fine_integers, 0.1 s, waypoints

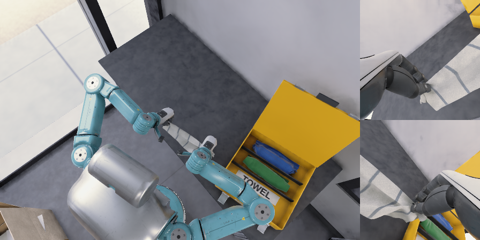R 441 -115 240, 9 0 -100, 99 6 9, 0, tips 15 38 126, 21 51 126, 4 52 126. L 435 110 239, 9 0 -100, -100 1 -9, 0, tips 18 -36 125, 21 -51 126, 3 -45 125. Base. Camera 138 -251 1339, 28 27 -92, 62 -79 -4
44053,-11527,24013,21069,22464,951,0,1523,3802,12568,2124,5149,12600,421,5164,12627,43499,10974,23938,-21705,21820,-934,0,1832,-3616,12492,2081,-5078,12577,336,-4516,12456,0,0,0

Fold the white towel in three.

47647,-11246,19013,21272,22662,452,0,1942,7266,10964,1862,2800,11517,490,4034,12016,47093,11256,18938,-21620,21649,-1152,0,1902,-6797,11024,1879,-2819,11457,524,-3692,11959,14,39,0
